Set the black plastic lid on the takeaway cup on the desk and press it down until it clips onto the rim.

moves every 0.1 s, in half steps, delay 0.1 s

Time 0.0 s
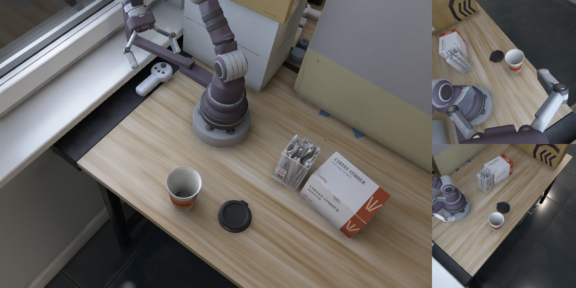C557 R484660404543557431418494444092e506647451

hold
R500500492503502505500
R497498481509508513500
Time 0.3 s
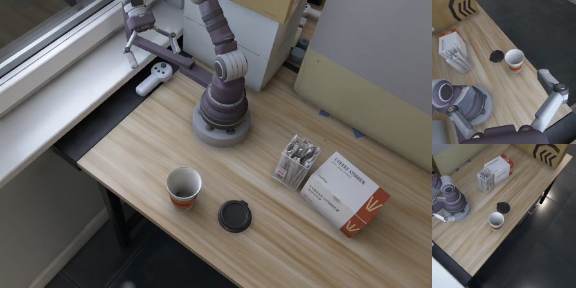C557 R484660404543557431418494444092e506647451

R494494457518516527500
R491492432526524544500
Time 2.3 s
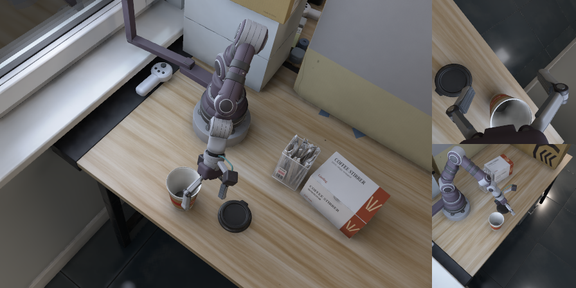C557 R516706340491585448419463454092e532635401

R585602532507510456500
R585594540507512454500
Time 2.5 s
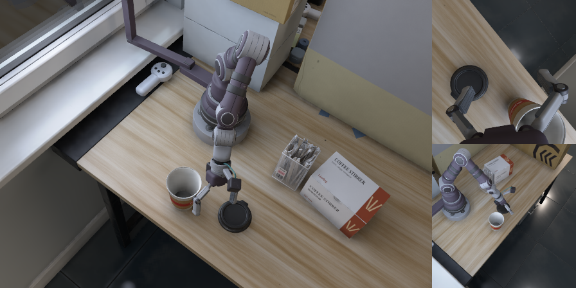C557 R523716342501586449415474455092e533638397

R572576541509514457500
R555554537509512465500
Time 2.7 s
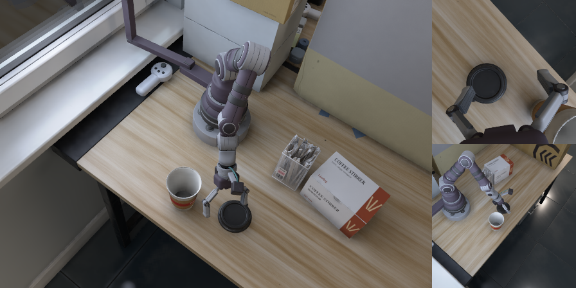C557 R530724345510586451410486458092e534641392

R533532525506508477500
R517516513
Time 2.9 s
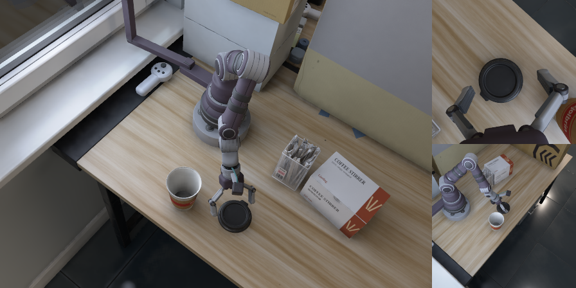C557 R535728348517586452408496461092e534644389

hold
hold
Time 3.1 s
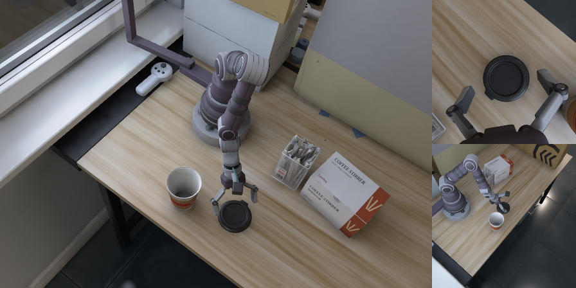C557 R536729349519586453407500462092e534645388

hold
R500508498
R503518495
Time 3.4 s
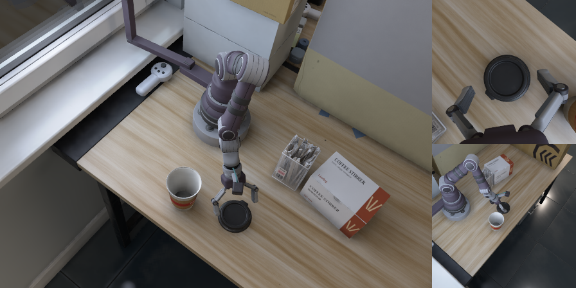C557 R536729349519586453408500462092e534645388

R506528493
R506534491
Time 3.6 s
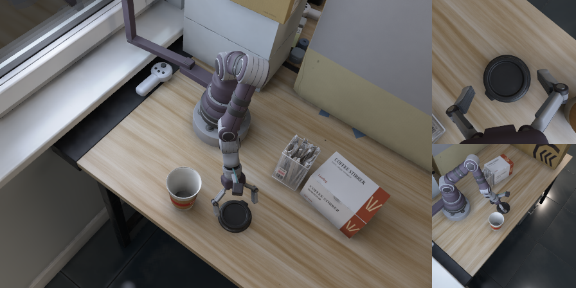C557 R536730349519586453408500462092e534646387

R503534495
R503528497
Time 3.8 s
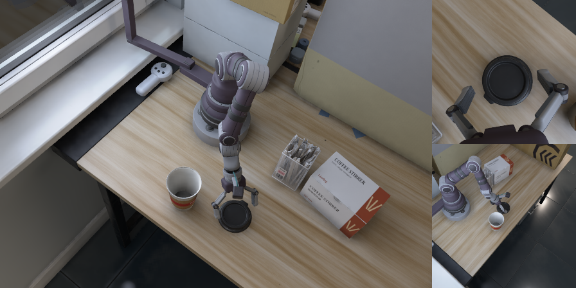C557 R537733348519586453408500462092e534648385

R500518500
hold
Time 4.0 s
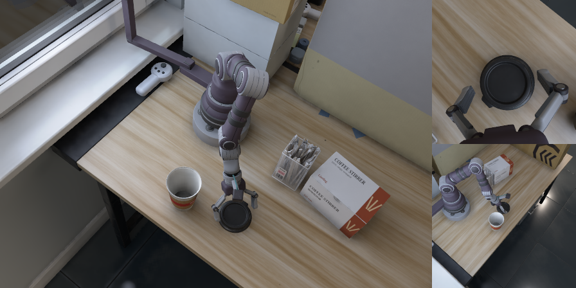C557 R537736348519586453408500462092e535651384

hold
R500500500502500499468
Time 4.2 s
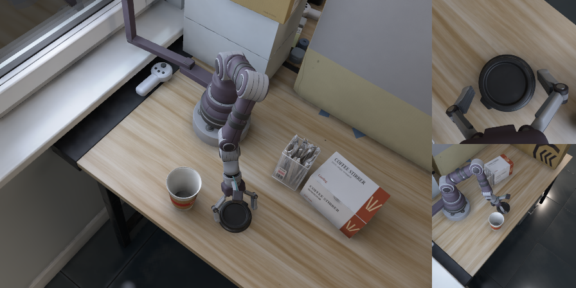C557 R537737348519586453408500462092e535652383

hold
hold
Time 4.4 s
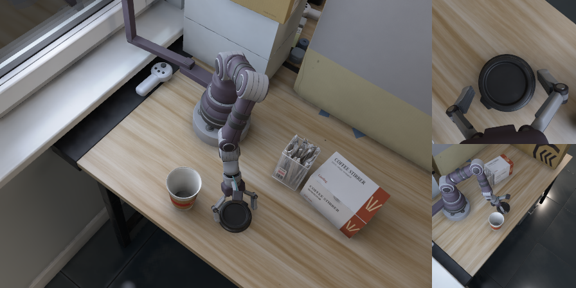C557 R537737348519586453408500462092e534652383

R500500500500500500500
hold
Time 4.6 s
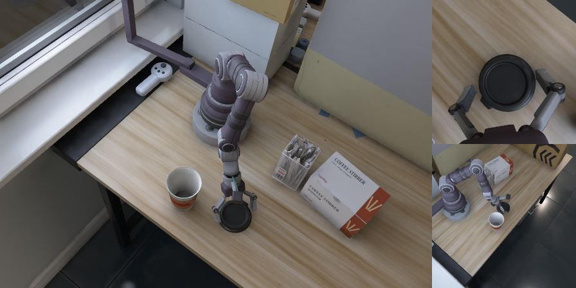C557 R537737348520586454408501462086e534652383

hold
hold
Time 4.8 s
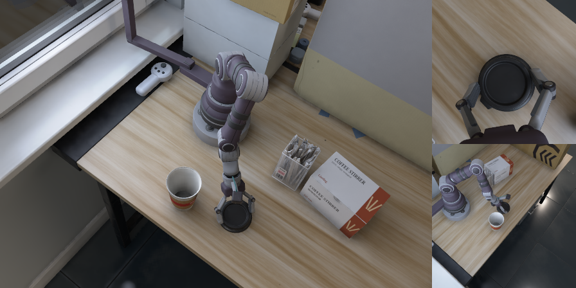C557 R537737348520586453408501462077e534652383

hold
hold
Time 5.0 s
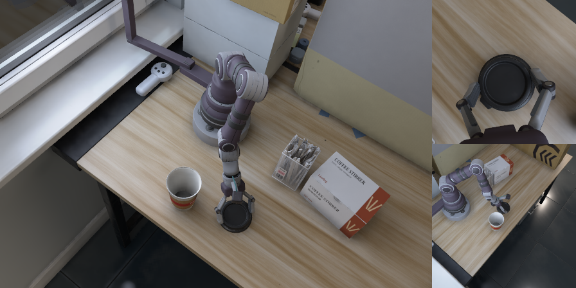C557 R537737348520586453408500462076e534651383

hold
R500486500
R500468500
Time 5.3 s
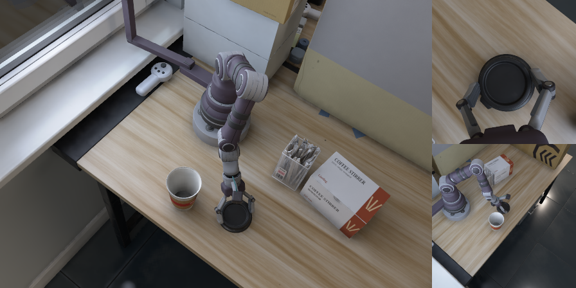C557 R537737348520586453408500462076e534651383

R500438500
R500416500500502500500
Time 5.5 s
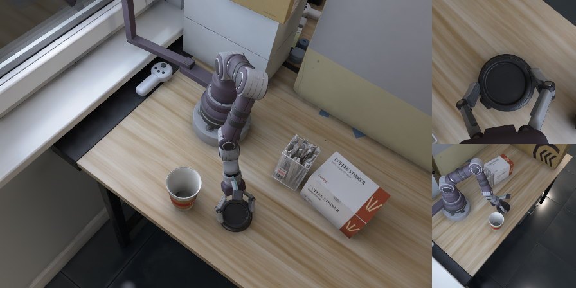C557 R537735348520586453408501462076e534650384

R496396501
R489386503500504500500
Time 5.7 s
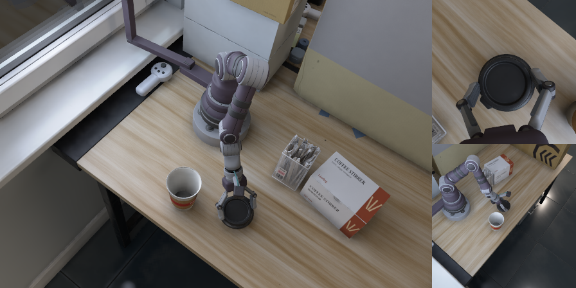C557 R537728348519586453407500462076e534645389

R471388507500506500500
R453398515500510500500
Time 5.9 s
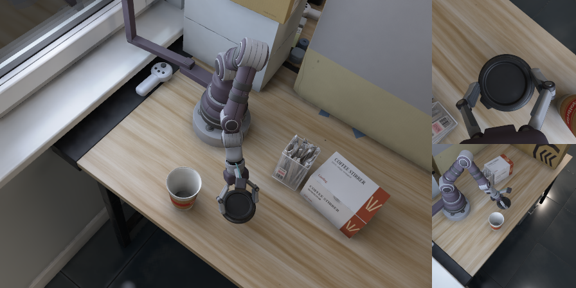C557 R536719348519586453407500463076e532639396

R433428526500512500500
R423456534500512500500
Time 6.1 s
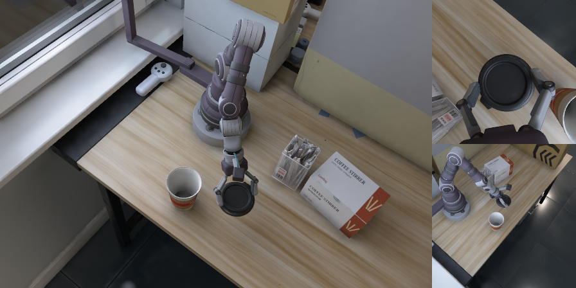C557 R533710349518586452406500465076e530634403

R430480532500510500500
R446492525
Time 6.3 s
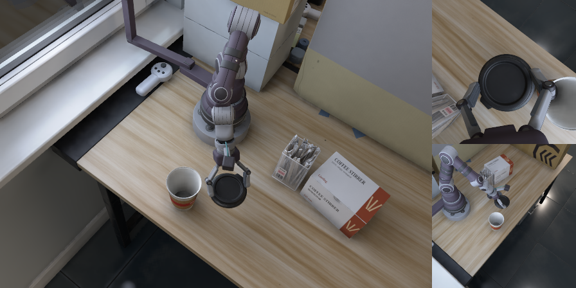C557 R527705352516586452405500469076e527632409

R469498517
hold
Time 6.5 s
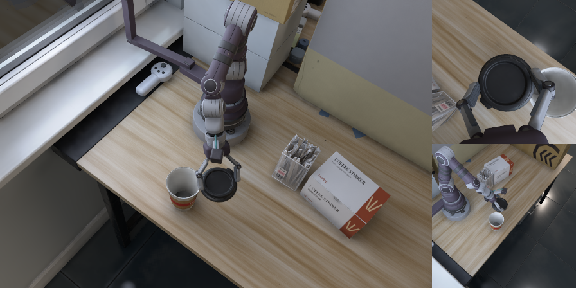C557 R522704355515586451404501471076e526632411

hold
hold
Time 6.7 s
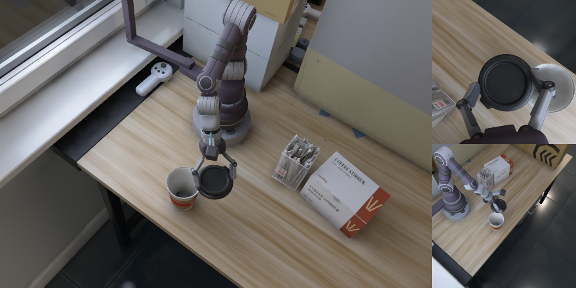C557 R520704356515586451404500471076e525632411

hold
R488500499500504500500
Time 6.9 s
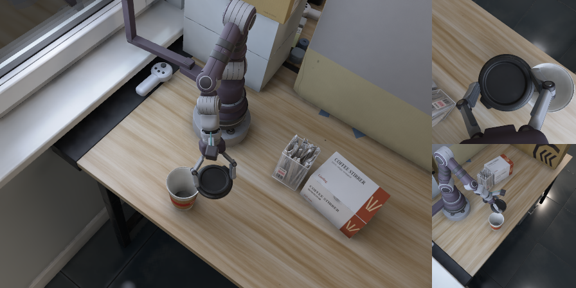C557 R520704356515586451404500471076e525632411

R475500502500506500500
R454500503500512500500
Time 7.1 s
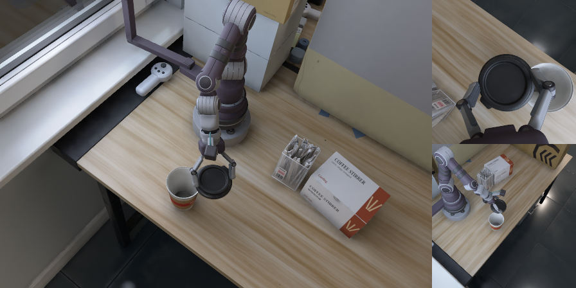C557 R519704356515586451404500472076e525632411

R439500505502514500500
R429504505502518500500
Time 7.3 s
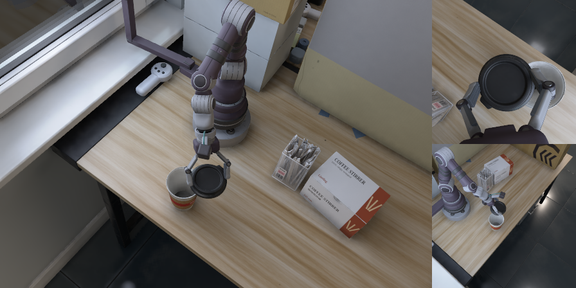C557 R515704356513586451403501475076e525632411

R428510506502518500500
R441518506500514500500
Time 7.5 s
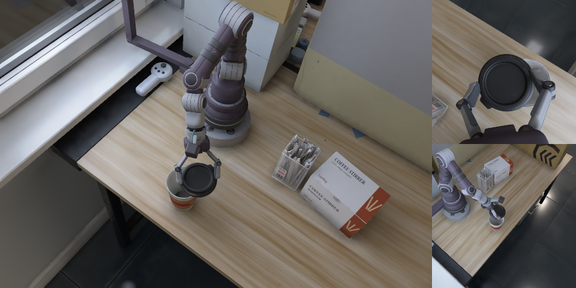C557 R509704356511586451402501480076e524632409

R460524504
R479524501e495512470
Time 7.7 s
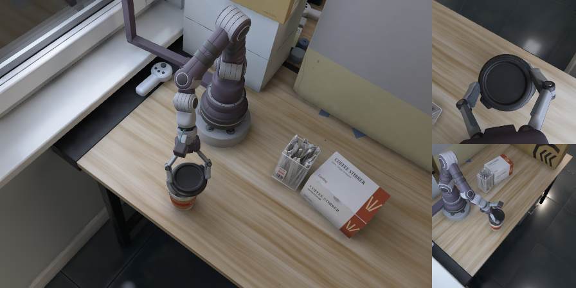C557 R504706357509586450401501484076e522633407

R492520500
R498514500
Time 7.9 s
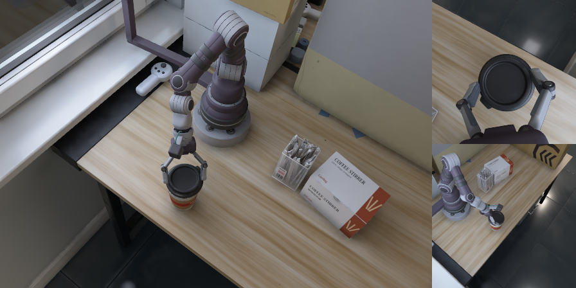C557 R503708357508586450401501485076e521634404

hold
hold
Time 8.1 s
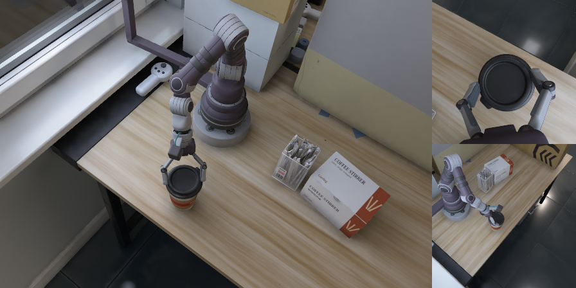C557 R502709357508586450401501485076e521635403

hold
R500504500
R500508500
